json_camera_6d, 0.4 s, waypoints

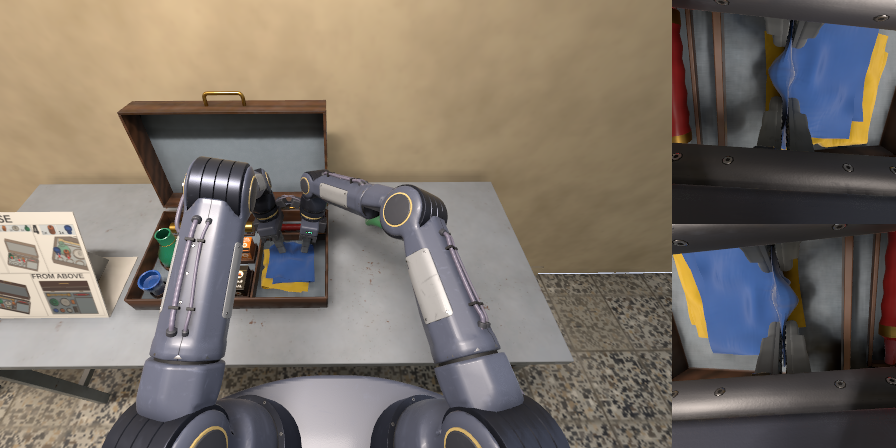R -93 70 905, -21 77 60, 0 -62 79, 4. L -161 71 904, 21 77 61, 1 62 -79, 4. Base. Head 0 52. Camera 801, 0 -62 -79
{"right": {"position": [-0.093, 0.070, 0.905], "rotation": [-0.979, -0.160, -0.129, -0.003, -0.617, 0.787], "gripper": 0.004}, "left": {"position": [-0.161, 0.071, 0.904], "rotation": [0.978, -0.167, -0.124, 0.006, 0.618, -0.786], "gripper": 0.004}, "base": [0.000, 0.000, 0.000], "head": [0.000, 0.901]}

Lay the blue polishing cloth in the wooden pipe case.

{"right": {"position": [-0.093, 0.069, 0.905], "rotation": [-0.978, -0.162, -0.133, -0.004, -0.620, 0.785], "gripper": 0.025}, "left": {"position": [-0.160, 0.070, 0.906], "rotation": [0.978, -0.166, -0.124, 0.006, 0.621, -0.784], "gripper": 0.024}, "base": [0.000, 0.000, 0.000], "head": [0.000, 0.907]}
